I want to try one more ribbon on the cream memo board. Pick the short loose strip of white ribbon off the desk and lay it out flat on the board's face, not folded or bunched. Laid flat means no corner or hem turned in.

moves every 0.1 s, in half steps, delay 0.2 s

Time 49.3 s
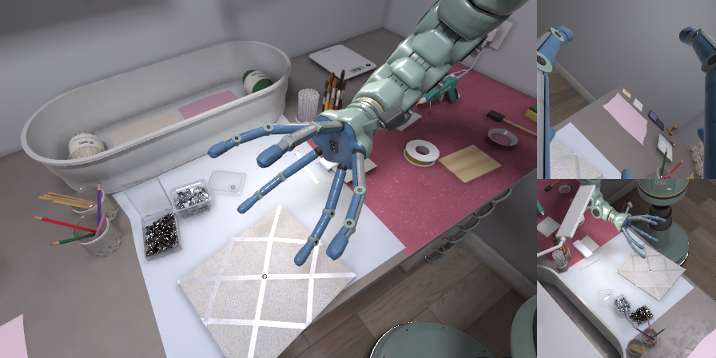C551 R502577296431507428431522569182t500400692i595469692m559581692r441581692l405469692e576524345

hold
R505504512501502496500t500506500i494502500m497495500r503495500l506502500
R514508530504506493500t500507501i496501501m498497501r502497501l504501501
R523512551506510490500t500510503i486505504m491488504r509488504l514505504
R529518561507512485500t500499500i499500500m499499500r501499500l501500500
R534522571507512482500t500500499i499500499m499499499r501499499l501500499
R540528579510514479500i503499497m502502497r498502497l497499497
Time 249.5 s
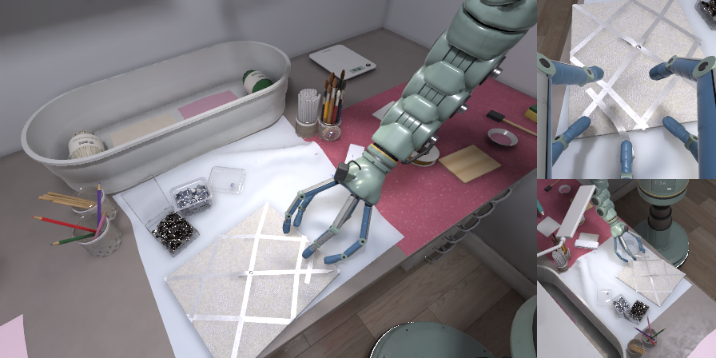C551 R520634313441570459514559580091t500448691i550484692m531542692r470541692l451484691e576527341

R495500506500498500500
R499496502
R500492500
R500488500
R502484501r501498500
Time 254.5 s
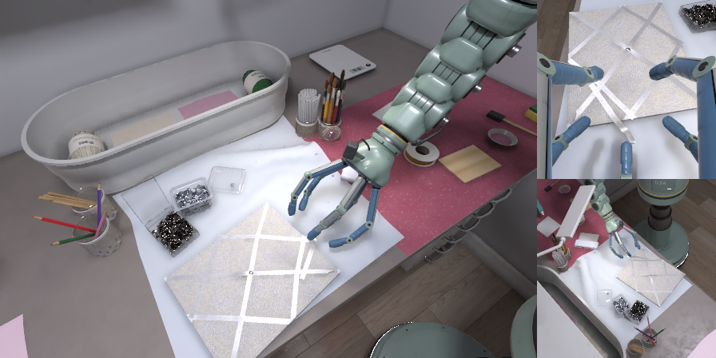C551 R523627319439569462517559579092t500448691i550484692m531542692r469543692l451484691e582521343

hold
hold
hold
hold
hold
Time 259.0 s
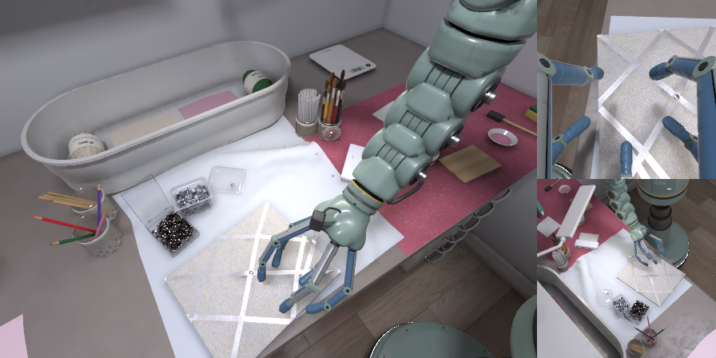C551 R509631289444572459514557581092t500448691i550484692m531542692r469542692l451484691e563523326

hold
hold
hold
R500500497
R501500493500496500500
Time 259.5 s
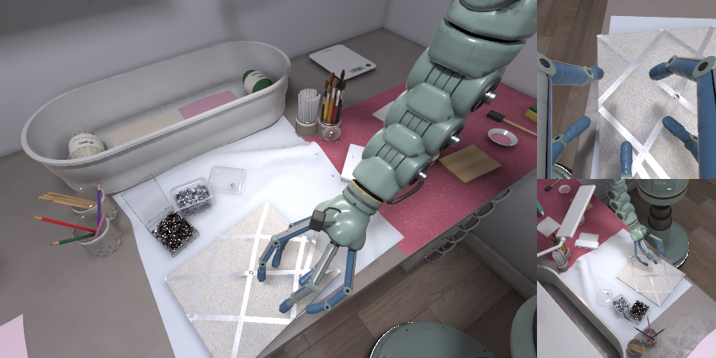C551 R509631289444572459514557581092t500448691i550484692m531542692r469542692l451484691e563523326

R501500490500494500500
R499500489500494500500
R499500489500494500500
R499500489500494500500
R498500490500494500500
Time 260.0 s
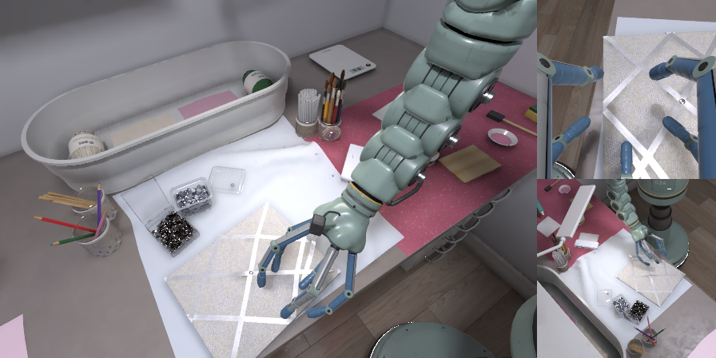C551 R509631287446572457510556582092t500448691i550484692m531542692r469542692l451484691e561523325

R498500490500494500500
R499502489500494500500
R501502490500492500500
R499500489500492500500
R499500489500494500500
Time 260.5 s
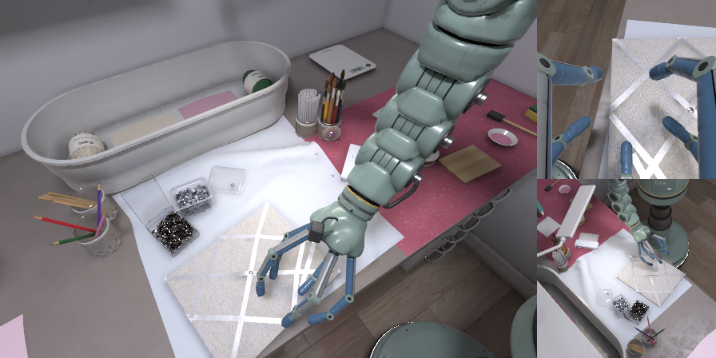C551 R509632284448572454505557582091t500448691i550484692m531542692r470542692l451484691e558523324

R499500489500494500500
R501500490500494500500
R501500490500494500500
R499500492
R500500494499498502500
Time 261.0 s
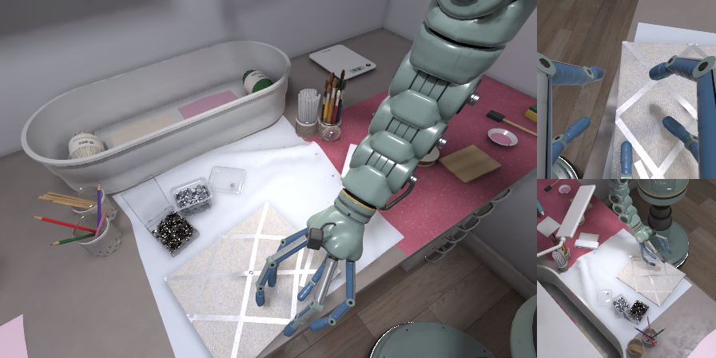C551 R509632281451572451500556583092t500448691i550484692m531542692r469542692l451484691e556523323

hold
hold
hold
hold
hold
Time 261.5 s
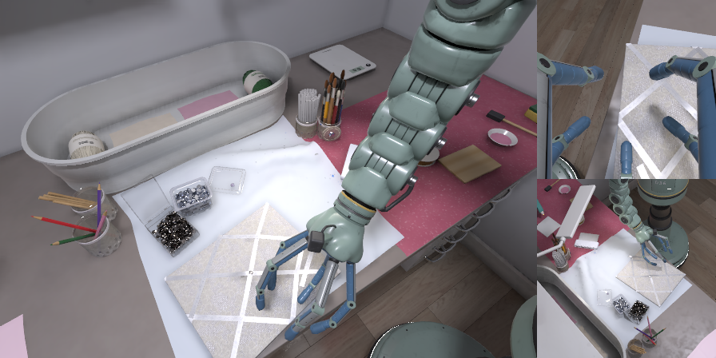C551 R509632280451572450499557582091t500448691i550484692m531542692r470542692l451484691e556524323

hold
hold
hold
hold
hold
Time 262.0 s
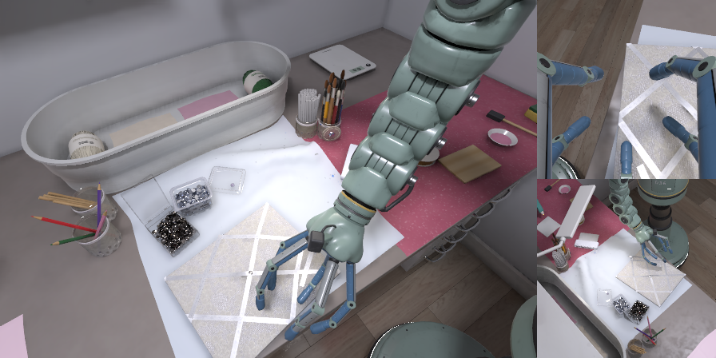C551 R509632280451572450499557582091t500448691i550484692m531542692r470542692l451484691e556524323

hold
hold
hold
hold
hold
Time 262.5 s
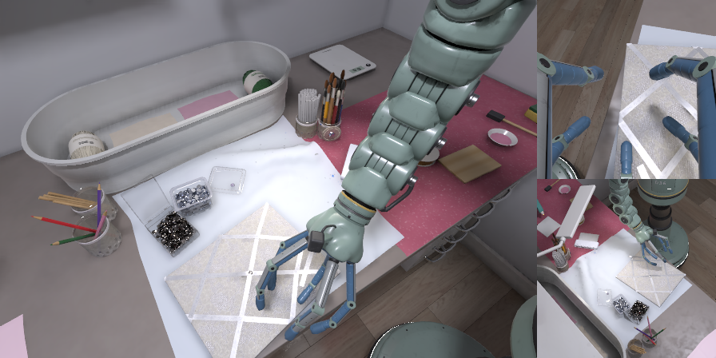C551 R509632280451572450499557582091t500448691i550484692m531542692r470542692l451484691e556524323

hold
hold
hold
hold
R500494506500502500500
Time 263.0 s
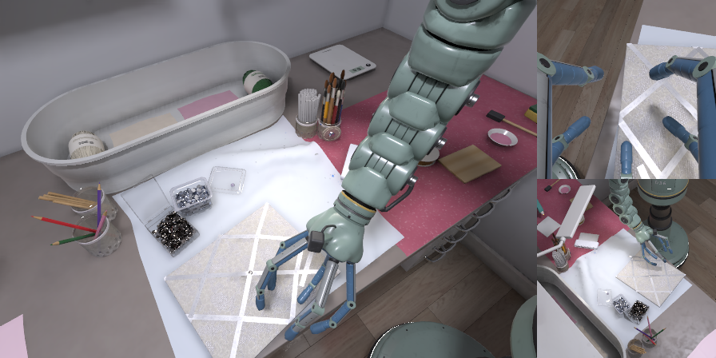C551 R509632280451572450499557582092t500448691i550484692m531542692r469542692l451484691e556524323

R501488511500506500500
R502488523500510500500e511484512
R504492532501514498500e520490514
R506496536500516500500e527498518
R503500534500516500500
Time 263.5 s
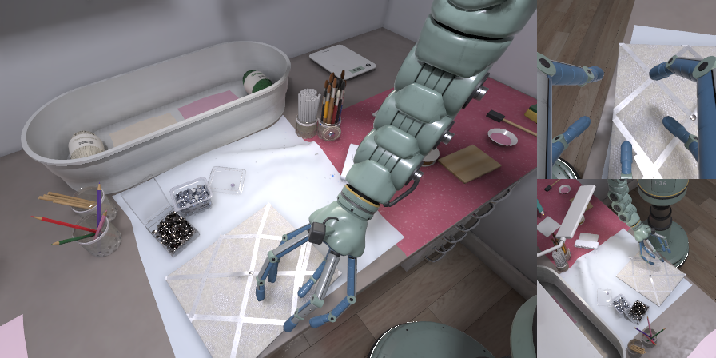C551 R509629285448572454505556582092t500448691i550484692m531542692r469542692l451484691e559521325

R504506527500512500500
R503510518500508500500
R502510507
R500508503
R500506500
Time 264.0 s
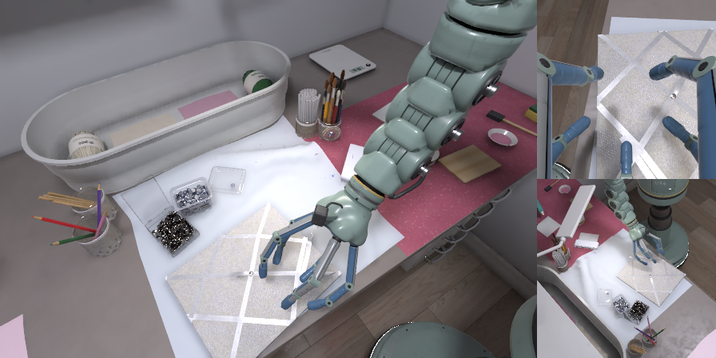C551 R509631291443572459513557581092t500448691i550484692m531542692r469542692l451484691e563523328

hold
R500502500
hold
R500502497500498500500
R499500492500496500500
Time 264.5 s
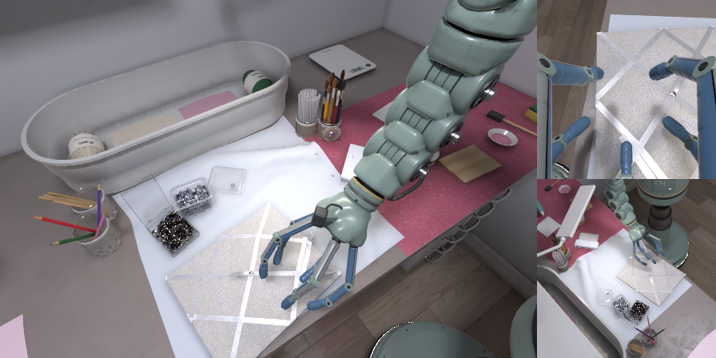C551 R509632291444572459513557581091t500448691i550484692m531542692r470542692l451484691e563524328

R498500490500496500500
R498500490500494500500
R501500490500494500500
R501500490500494500500
R501500490500494500500
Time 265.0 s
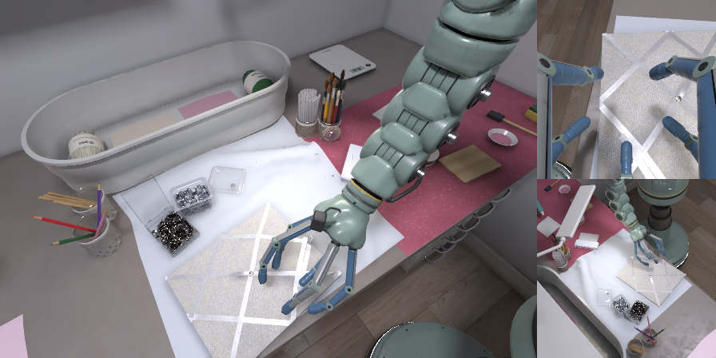C551 R509632288445572457509557582091t500448691i550484692m531542692r470542692l451484691e561523327

R499502492500494500500
hold
R498500499
R498500499
hold
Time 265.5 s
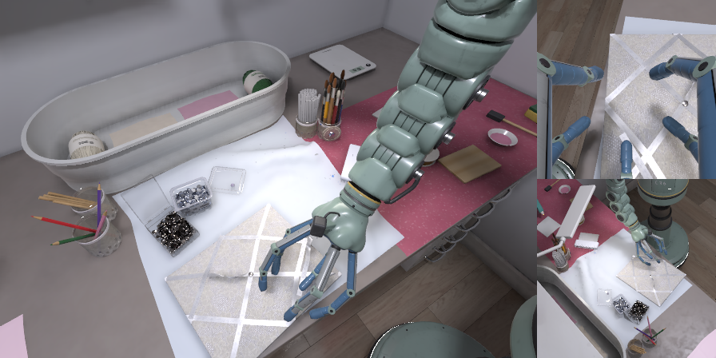C551 R509632286447572455506556582091t500448691i550484692m531542692r470541691l451484691e560523326

hold
Rr499501500
hold
hold
hold
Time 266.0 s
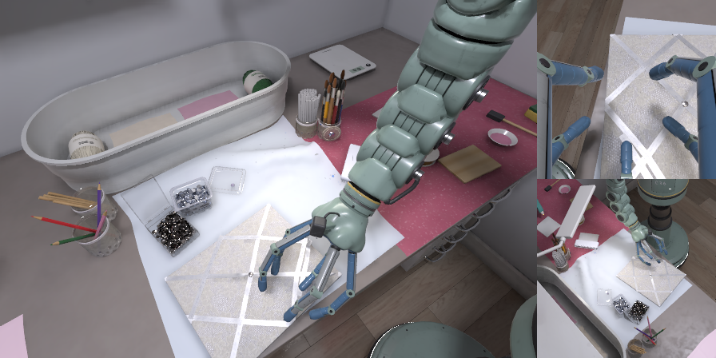C551 R509632286447572455506556582091t500448691i550484692m531542692r470542691l451484691e560523326

hold
hold
hold
Rr499502500
hold
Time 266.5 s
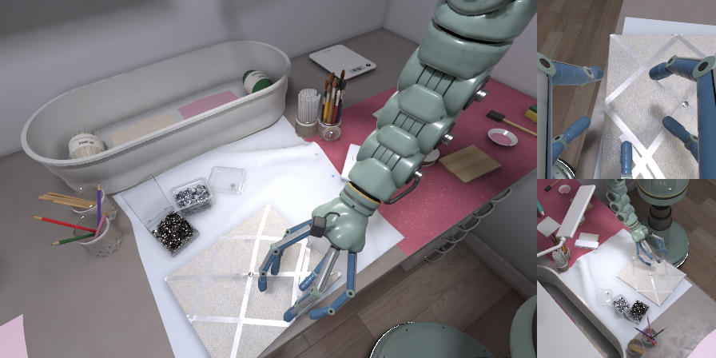C551 R509632286447572455506556582091t500448691i550484692m531542692r470542691l451484691e560523326

hold
hold
Rr500501500
hold
hold
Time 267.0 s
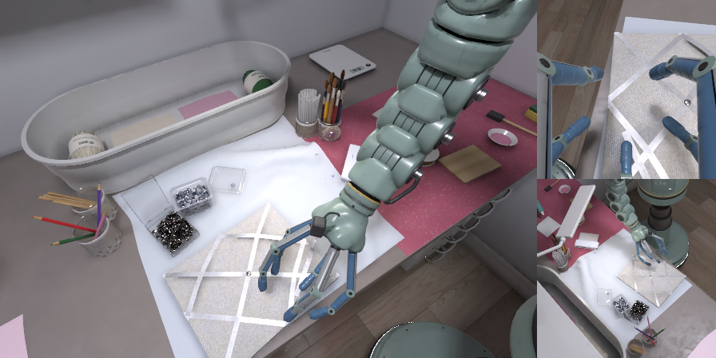C551 R509632286447572455506556582092t500448691i550484692m531542692r469542691l451484691e560523326

hold
hold
hold
hold
hold
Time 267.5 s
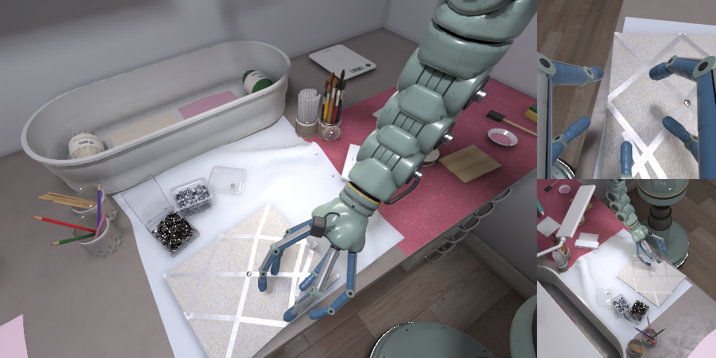C551 R509632286447572455506556582091t500448691i550484692m531542692r470542691l451484691e560523326

Rr499501501
hold
hold
hold
hold
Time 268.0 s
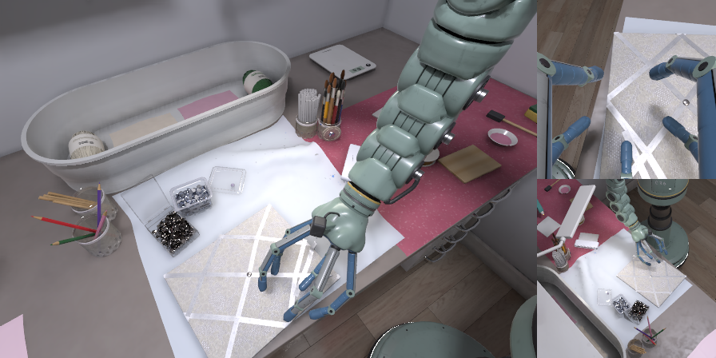C551 R509632286447572455506556582091t500448691i550484692m531542692r470542692l451484691e560523326

hold
Rr498502500
Rr497504500
Rr499502500
hold
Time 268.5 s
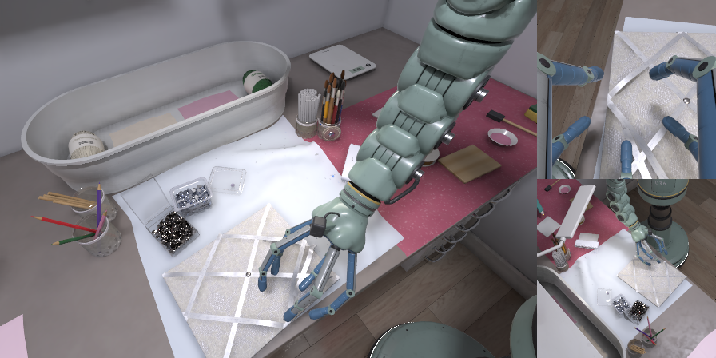C551 R509632286447572455506556582091t500448691i550484692m531542692r470542692l451484691e560523326

Rr499502500
hold
hold
hold
hold
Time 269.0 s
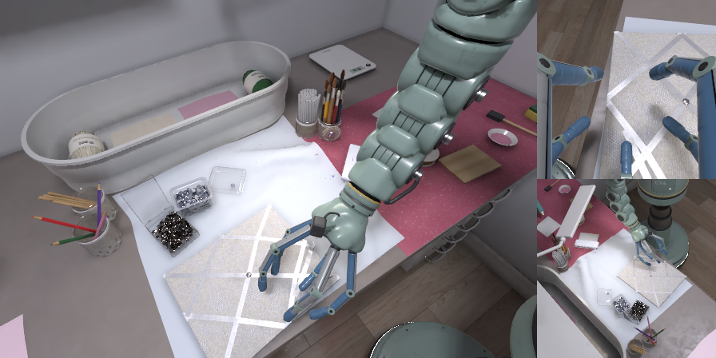C551 R509632286447572455506556582091t500448691i550484692m531542692r470542691l451484691e560523326

hold
Rr498502500
hold
hold
hold
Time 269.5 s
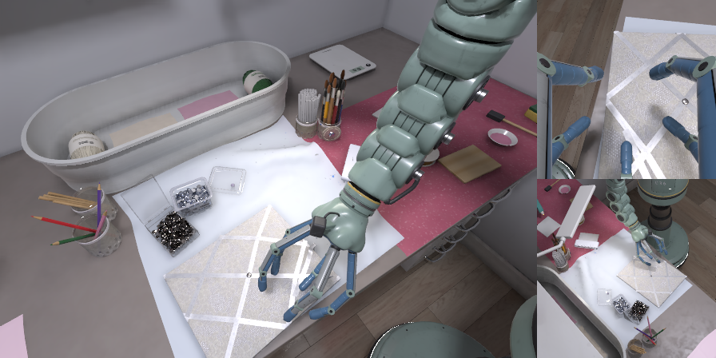C551 R509632286447572455506556582092t500448691i550484692m531542692r469542691l451484691e560523326

hold
hold
hold
hold
hold
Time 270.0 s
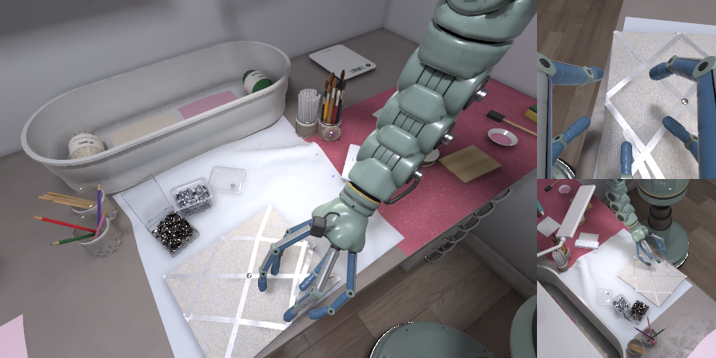C551 R509632286447572455506556582092t500448691i550484692m531542692r469542691l451484691e560523326

hold
hold
hold
hold
hold
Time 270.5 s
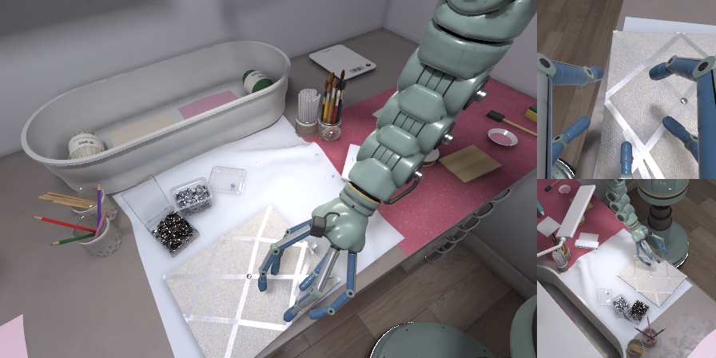C551 R509632286447572455506556582092t500448691i550484692m531542692r469542691l451484691e560523326

hold
R500500497r498502501
R498500493500498500500
R498500490500496500500
R498502490500496500500
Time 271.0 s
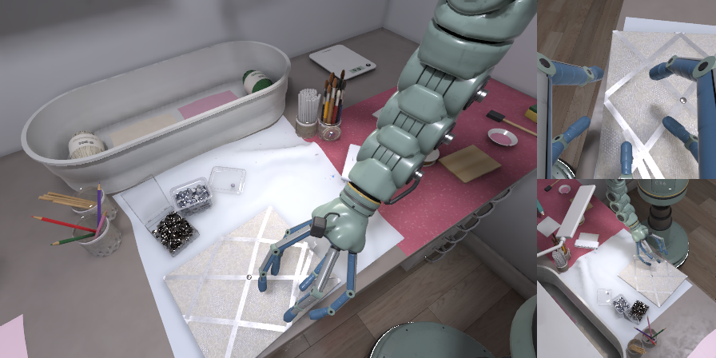C551 R509631286447572455506556582092t500448691i550484692m531542692r469542692l451484691e559523326

R498502490500496500500
R498500490500496500500
R498500490497496500500
R498500490497496500500
R496500492500496500500r499502500
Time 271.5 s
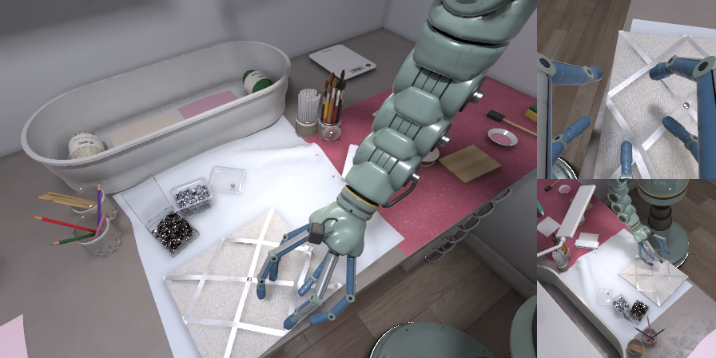C551 R509632283449572452503557582092t500448691i550484692m531542692r469542692l451484691e557523324

R496500492500496500500
hold
Rr499501500
Rr499501500
hold
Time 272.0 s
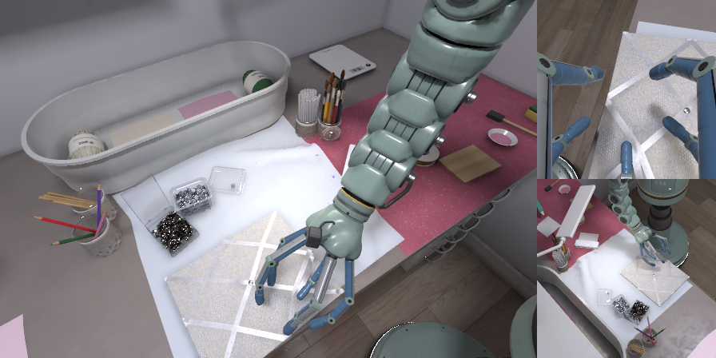C551 R508632282451572451501557582092t500448691i550484692m531542692r469542692l451484691e556523324

hold
hold
hold
hold
hold
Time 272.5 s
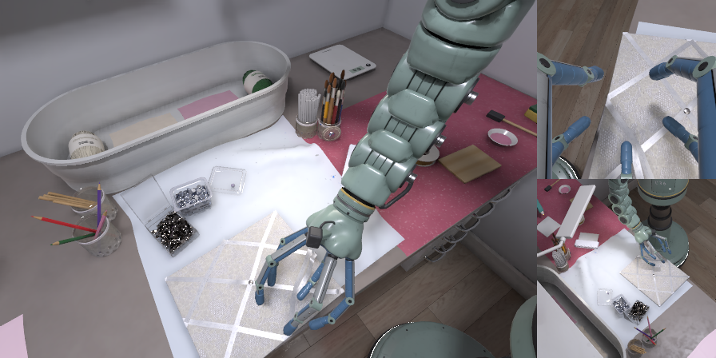C551 R508632282451572451501557582092t500448691i550484692m531542692r469542692l451484691e556523324

hold
hold
hold
hold
hold
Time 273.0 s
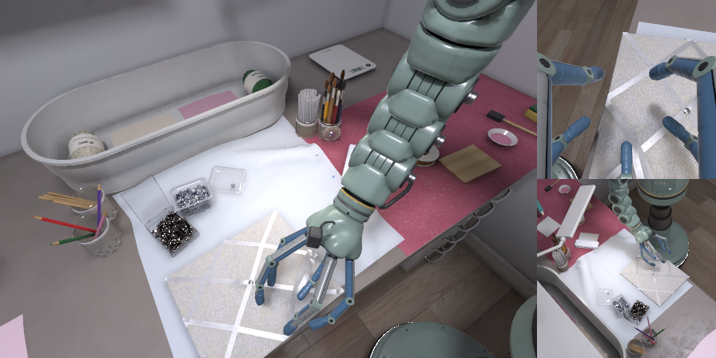C551 R508632282451572451501557582092t500448691i550484692m531542692r469542692l451484691e556523324

hold
hold
hold
hold
hold
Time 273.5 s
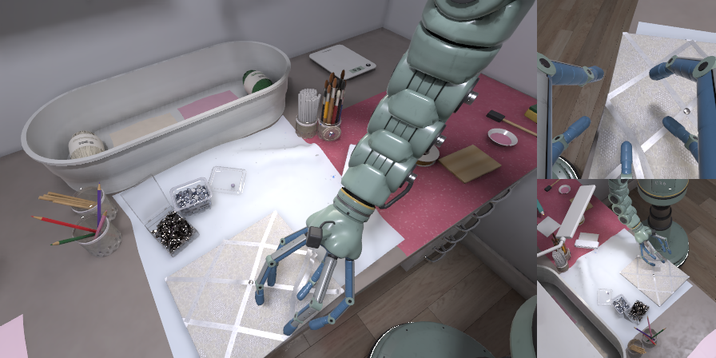C551 R508632282451572451501557582092t500448691i550484692m531542692r469542692l451484691e556523324

hold
hold
R500498500
R500496500
R502492501
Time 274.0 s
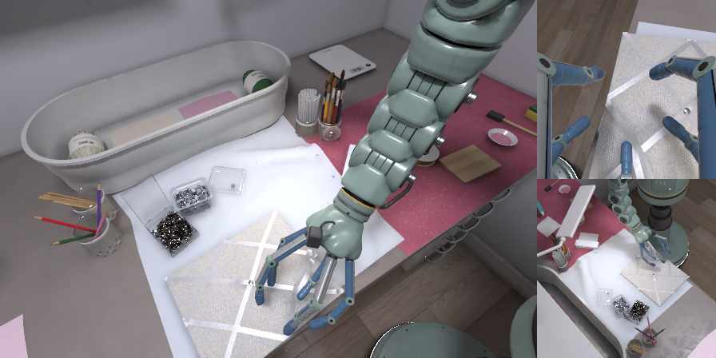C551 R508631282451572451501557582092t500448691i550484692m531542692r469542692l451484691e556523324

R505488507
R509482521500502500500r500499500
R516480534499504502500
R521480549499504502500
R528484560499504502500
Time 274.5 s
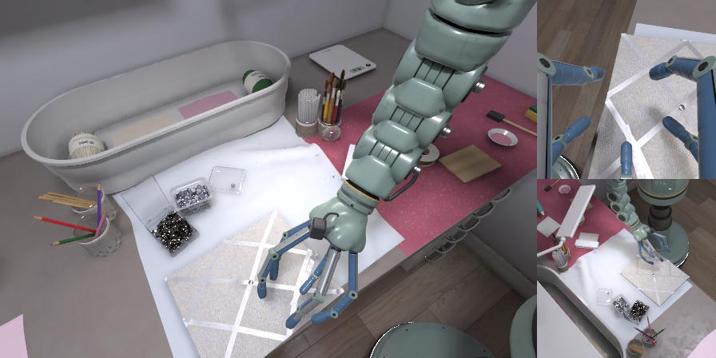C551 R510628285450572452502557582092t500448691i550484692m531542692r469543692l451484691e559520327

R530490567499504502500
R533494570497506503500
R531500566499506502500
R529504559499506502500
R522508545
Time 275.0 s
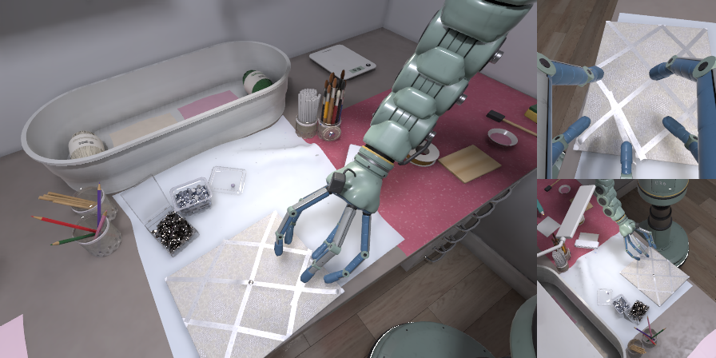C551 R518625303446570453505558581092t500448691i550484692m531542692r469542692l451484691e571519337

R517512533
R508510515500502500500
hold
hold
R500500500
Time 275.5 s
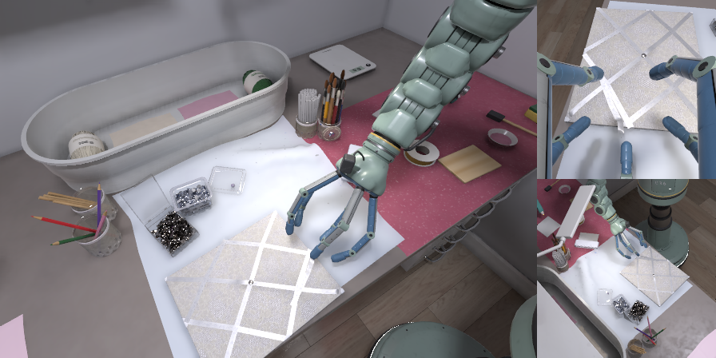C551 R522627310445569454506559581092t500448691i550484692m531542692r469542692l451484691e576521341

hold
hold
hold
hold
hold
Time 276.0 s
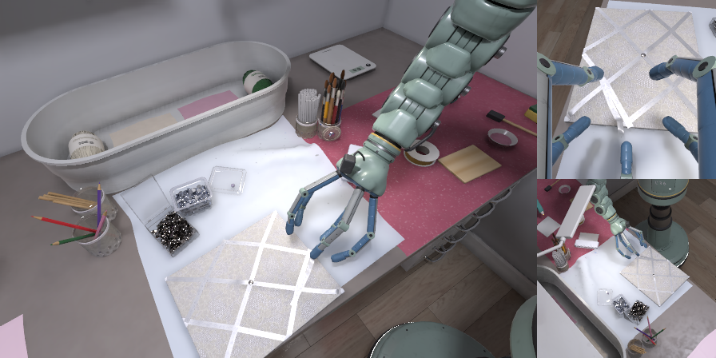C551 R522627310445569454506559581092t500448691i550484692m531542692r469542692l451484691e576521341

hold
hold
hold
hold
hold
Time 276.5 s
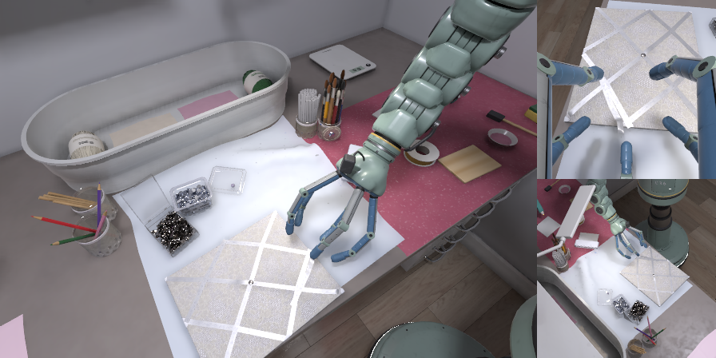C551 R522627310445569454506559581092t500448691i550484692m531542692r469542692l451484691e576521341

hold
hold
hold
hold
hold
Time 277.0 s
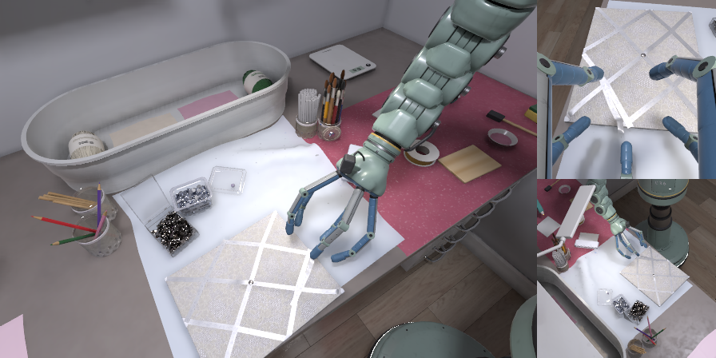C551 R522627310445569454506559581092t500448691i550484692m531542692r469542692l451484691e576521341

hold
hold
hold
hold
hold
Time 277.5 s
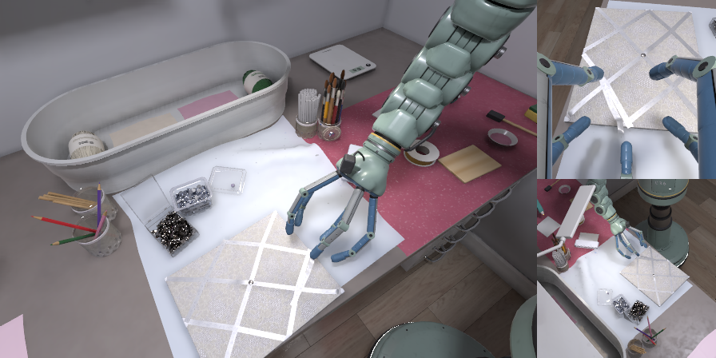C551 R522627310445569454506559581092t500448691i550484692m531542692r469542692l451484691e576521341

hold
hold
hold
hold
hold
